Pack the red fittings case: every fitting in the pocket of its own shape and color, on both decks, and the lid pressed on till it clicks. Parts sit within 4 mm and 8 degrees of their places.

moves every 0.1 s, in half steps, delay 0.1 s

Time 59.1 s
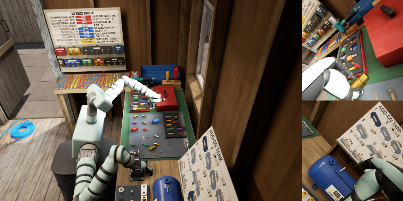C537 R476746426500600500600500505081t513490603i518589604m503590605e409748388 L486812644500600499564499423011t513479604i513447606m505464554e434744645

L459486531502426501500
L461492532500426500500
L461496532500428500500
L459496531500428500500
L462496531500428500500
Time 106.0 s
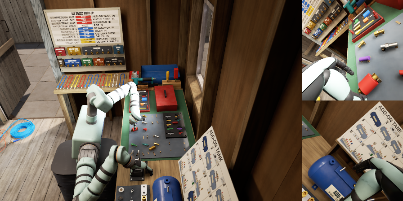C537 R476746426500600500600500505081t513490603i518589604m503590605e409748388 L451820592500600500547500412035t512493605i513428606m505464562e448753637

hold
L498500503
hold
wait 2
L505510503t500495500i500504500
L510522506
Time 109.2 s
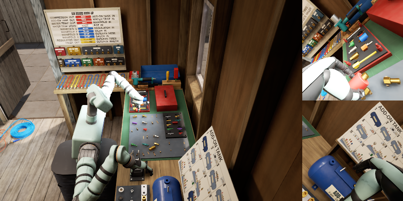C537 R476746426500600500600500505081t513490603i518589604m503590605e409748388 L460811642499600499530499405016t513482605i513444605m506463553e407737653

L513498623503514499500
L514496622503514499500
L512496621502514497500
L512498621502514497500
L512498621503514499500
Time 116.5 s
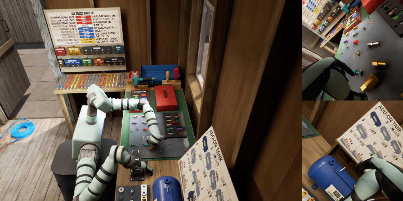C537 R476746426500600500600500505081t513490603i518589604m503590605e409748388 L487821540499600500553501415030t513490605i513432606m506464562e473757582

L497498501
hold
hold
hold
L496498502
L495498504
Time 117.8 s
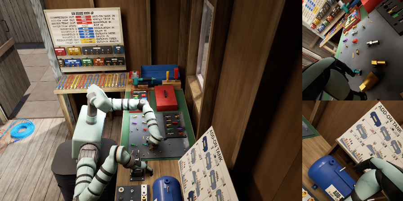C537 R476746426500600500600500505081t513490603i518589604m503590605e409748388 L487822540499600500553500415024t513487605i513436606m506464562e473757583

Lt500492499i501508499m500500499
Lt500499500i500502500m499500500
Lt499500500i499499500
Li499496500m500500501
hold
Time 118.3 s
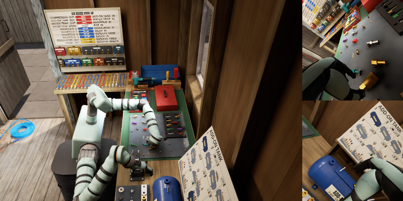C537 R476746426500600500600500505081t513490603i518589604m503590605e409748388 L487822540499600500553500415020t513484604i513438605m505464562e473757583

hold
hold
L509510512492492509500
L518524521488488516500
L514530518493492512500
L507528511
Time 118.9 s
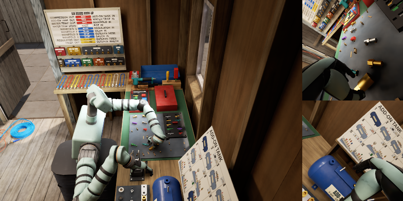C537 R476746426500600500600500505081t513490603i518589604m503590605e409748388 L489826542491599494558501418021t513484604i513437605m505464563e472761585

L501520506
L499512502499500497500
hold
hold
hold
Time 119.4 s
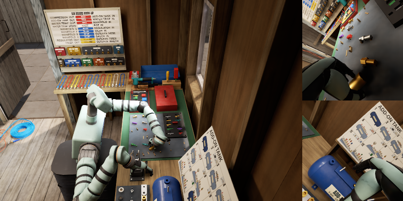C537 R476746426500600500600500505081t513490603i518589604m503590605e409748388 L490830543492599494558500419021t513484604i513437605m505464563e472763585

Lt500494500i500505500
hold
Li500505500
Lt500495500i500505500
Lt500496500i500505500
Lt500496500i500506500
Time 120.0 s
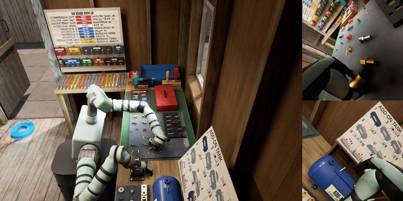C537 R476746426500600500600500505081t513490603i518589604m503590605e409748388 L490830543492599494558500419012t513478605i513443606m505464563e472763585

Lt501497499i501505499m500500499
Lt501491497i502509497m500500498
Lt501487496i502514495m500500497
Li502512496
Lt501486496i502513496m500500497
Li502513496m500500497
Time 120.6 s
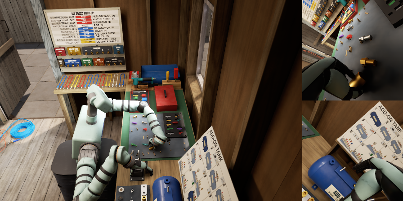C537 R476746426500600500600500505081t513490603i518589604m503590605e409748388 L490830543492599494558500419010t513477604i513445605m505464560e472763585

hold
Lm500500497
hold
L498484503
L498458503m500500498
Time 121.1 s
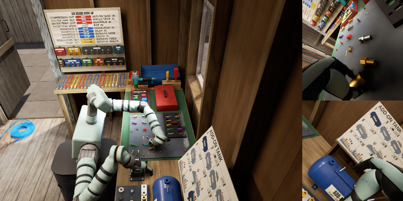C537 R476746426500600500600500505081t513490603i518589604m503590605e409748388 L490830543492599494558500419010t513476604i513445605m506464556e472762585

L494434517500502500500
L487420544500504500500
L480428574501508498500m500499499
L473450601503510499500e476460591
L469472615502510501500e466474599
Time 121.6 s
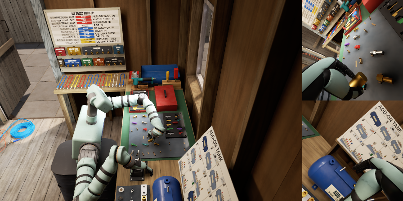C537 R476746426500600500600500505081t513490603i518589604m503590605e409748388 L487813555493600495554499416010t513476604i513445605m506463554e469749602

L468488619502510501500
L470496620503510499500
L468496619503512499500
L467496621503512499500
L469498622503512499500
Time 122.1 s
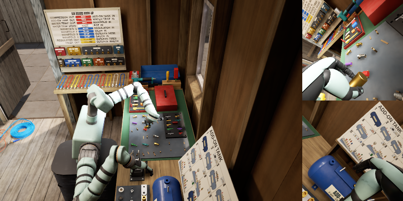C537 R476746426500600500600500505081t513490603i518589604m503590605e409749388 L480811588494600496545499411010t513476604i513445605m506463553e454741628

L469498622503512499500
L467498621503512499500
L467498621501512498500
L467496621501512498500
L467496621504514498500
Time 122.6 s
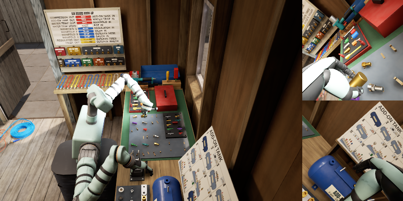C537 R476746426500600500600500505081t513490603i518589604m503590605e409749388 L472811621495600497534499406010t513476604i513445605m506463553e429736646

L469498622504514498500
L469498622504512498500
L467496621502512497500
L468496619502512497500
L467496621504512498500
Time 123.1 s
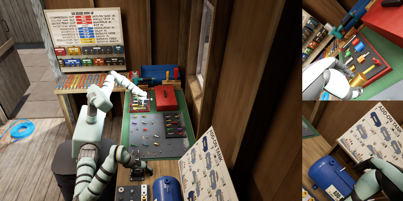C537 R476746427500600500600500505081t513490603i518589604m503590605e409749388 L464811655497600498523499403010t513476604i513445605m506463553e404736653

L467496621504512498500
L469496622502512497500
L467496621502512497500
L466496623502512497500
L467498621502510497500
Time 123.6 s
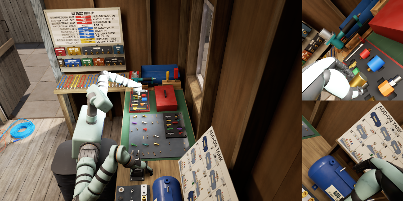C537 R476746427500600500600500505081t513490603i518589604m503590605e409749388 L457811688498600499512499401010t513476604i513445605m506463553e392736653

L468504616502510497500
L473518601504510498500
L478538573504508498500
L487544544
L493538519503502499500
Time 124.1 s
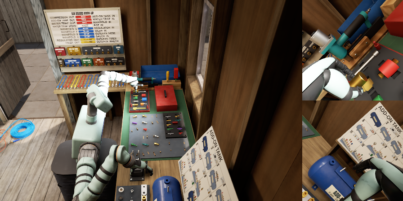C537 R476746427500600500600500505081t513490603i518589604m503590605e409749388 L451818714500600499503499400010t513476604i513445605m506463553e398738654

L495524504
hold
hold
L498496499
hold
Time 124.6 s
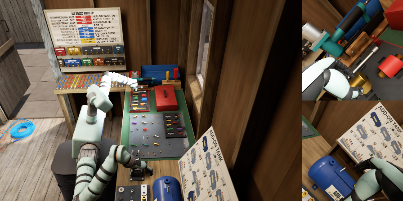C537 R476746427500600500600500505081t513490603i518589604m503590605e409748388 L450823715500600500503500400010t513476604i513445605m506463553e400739654

L498498499500496507500t502486496m500499499
L498502499500490519500
L499508497500490519500
L499516497499496509500
L498516499
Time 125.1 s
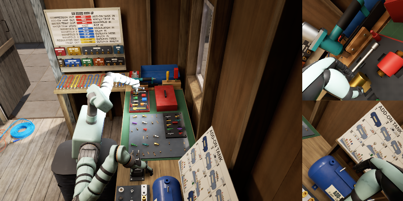C537 R477746427500600500600500505081t513490603i518589604m503590605e409748388 L450826715489599499508500400011t513476604i513445605m506462552e406741654

L498508499
L498502499
hold
hold
hold
hold
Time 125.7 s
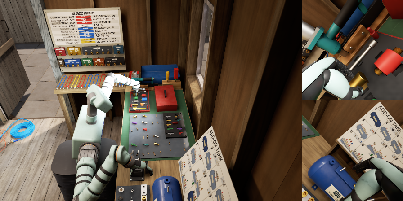C537 R476746426500600500600500505081t513490603i518589604m503590605e409748388 L450827715489599500508501400011t513476604i513445605m506462552e407742654

L498500499497498501500t501493498i501506498
Lt499500500i501500500
L498500496496500500500t500501500i500499500
Lt500501500i500498500
L498498499t500502500i500498500
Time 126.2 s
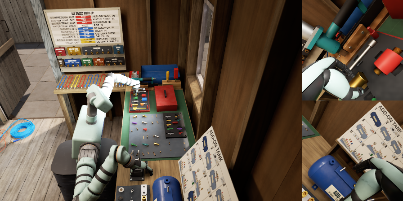C537 R476746426500600500600500505081t513490603i518589604m503590605e409748388 L450827715489599497509498400013t513478604i513443605m506462552e407742654

L497494501t500503500i500497500
L497478501503500499500t500503500i500496500
L498462499504500500500t500503500m500501503
L498450496m500502506
L498448496m500502506
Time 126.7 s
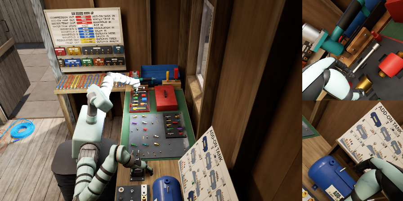C537 R476746427500600500600500505081t513490603i518589604m503590605e409748388 L450820715489599499509500400018t513482604i513439605m506463555e403740654

L498460499m500501506
L500476500m500500504
L498488499m500499503
L498494499
Lm500500501
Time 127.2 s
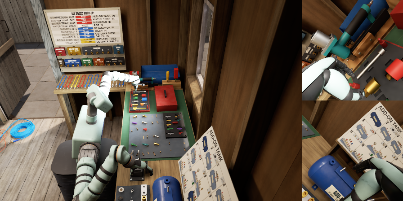C537 R476746427500600500600500505081t513490603i518589604m503590605e409748388 L450815715489599499509500400018t513482604i513439605m506463562e400738654

hold
hold
hold
L499496497
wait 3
Lt500501500i500498501m500500501
Lt499507501i501491502m499499510
Lt499517501i503483501m498488529
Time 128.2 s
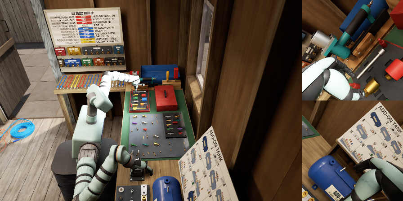C537 R476746427500600500600500505081t513490603i518589604m503590605e409748388 L450814715489599499509500400021t513484605i513436606m505464564e400738654

Lt500524500i504477499m499469540
Lt500522498i505483498m501451532
Li504489498m501461515
Li503495499m501475502
Lm501489499
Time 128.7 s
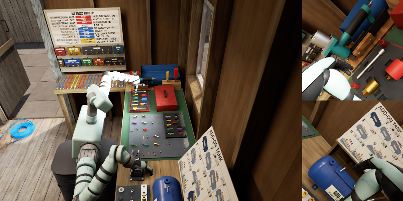C537 R476746427500600500600500505081t513490603i518589604m503590605e409748388 L450814715489599499509500400081t512510604i519412605m505417605e400738654

hold
L500486496t500492501i500508501m500507500
L506464487t500489501i500512501m500512500
L521458470t500486501i500513500m500512500
L546472441501502498500t500488500i500511500m500512500
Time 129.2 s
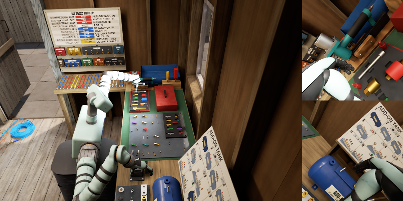C537 R476746427500600500600500505081t513490603i518589604m503590605e409748388 L452809712489599499509500400065t512500605i520423605m505422605e398737654

L564488420t500489500i500511500m500512500
L574494412499500497500t500488500i500511500m500512500
L575496410t500496500i500502500m500501500
L573498409499502497500t501500500i500501500m500501500e555500494
L571498408t500497500i500503500m500502500e560496490
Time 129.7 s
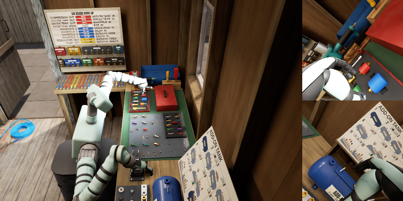C537 R476746427500600500600500505081t513490603i518589604m503590605e409748388 L472808688491600500507501400043t513488605i520433606m505433605e408737653

L572496411499500497500i500504500e565496486
L572498411499500497500t500499500i500501500m500501500
L573496409499502497500t500499500i500501500m500501500
L573496409499502497500t500494499i500504499m500504499
L572498411498502496500t500498500i500501500m500501500
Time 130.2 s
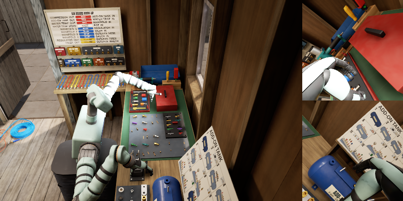C537 R476746427500600500600500505081t513490603i518589604m503590605e409748388 L493808662494600500507501400036t513485605i520437605m505436605e427737647

L572498411498502496500
L571496412500502496500
L572496411
L573498409499500497500
L572498411500502496500
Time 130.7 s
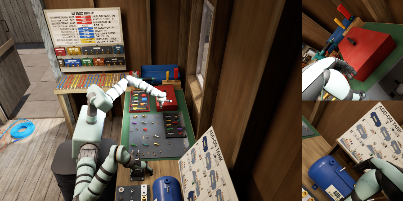C537 R476746426500600500600500505081t513490603i518589604m503590605e409748388 L514808636496600500506500400035t513484605i520437605m505437605e448739634

L571496412500502496500
L569498411
L569502411499502497500
L562514423500502496500
L544534445
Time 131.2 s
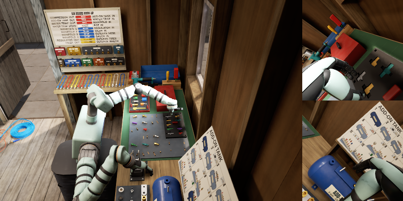C537 R476746426500600500600500505081t513490603i518589604m503590605e409748388 L533809612498600500505500400035t513484605i520437605m505437605e466745611

L526544466
L509540489499502497500
L500526500
L498510503
hold
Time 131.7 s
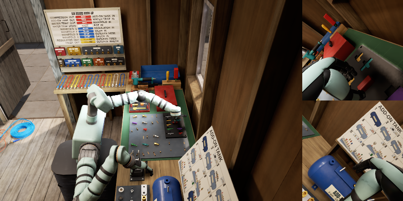C537 R476746426500600500600500505081t513490603i518589604m503590605e409749388 L537819607499600500504500400035t513484605i520437605m505437605e469752604

hold
hold
hold
L495498504
hold
L495496504
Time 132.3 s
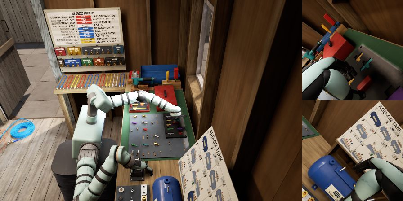C537 R476746426500600500600500505081t513490603i518589604m503590605e409749388 L537819607500600500504500400035t513484605i520437605m505437605e469752605

hold
hold
L497510501t500498500i500503500m500502500
L497522501t500495500i500505500m500505500
L499526502i500505500
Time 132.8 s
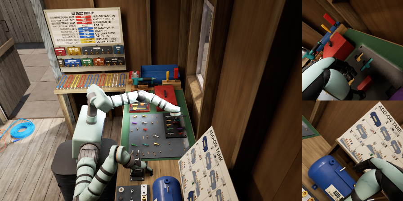C537 R476746426500600500600500505081t513490603i518589604m503590605e409749388 L537820608500600500504500400033t513483605i520438606m505437605e469754604

L499526502t500495500i500506500m500505500
L496520502t500495500i500506500m500505500
L496512502t500495500i500506500m500505500
L497504501t500495500i500506500m500505500
Lt500495500i500506500m500505500
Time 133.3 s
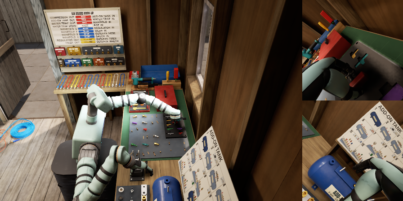C537 R476746426500600500600500505081t513490603i518589604m503590605e409749388 L537826608499600500504500400017t513476605i520447606m505445605e469758603

Lt500495500m500505500
Lt500495500i500501499m500505500
Lt500496499i499505499m500502499
Lt501487495i499509497m500505497
Lt502480492i498513496m499509495
Lt502477490i497514494m499511494
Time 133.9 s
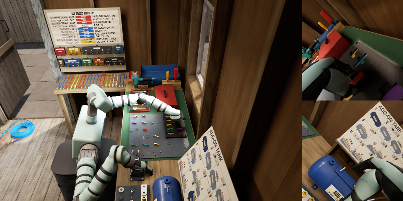C537 R476746426500600500600500505081t513490603i518589604m503590605e409749388 L537827608500600500504500400009t513471604i520450606m505450605e469758603

Lt503479491m499510495
hold
Lt504479491i499511496
hold
hold
Lt503479491
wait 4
L496472502
L496446502
L492420505
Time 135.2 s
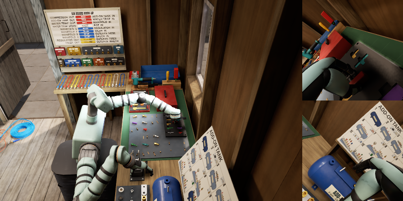C537 R477746426500600500600500505081t513490603i518589604m503590605e409749388 L537821608500600500504500400009t513471604i521450606m505450605e469754605

L485404512
L467412534
L446432556
L434460572
L428482582
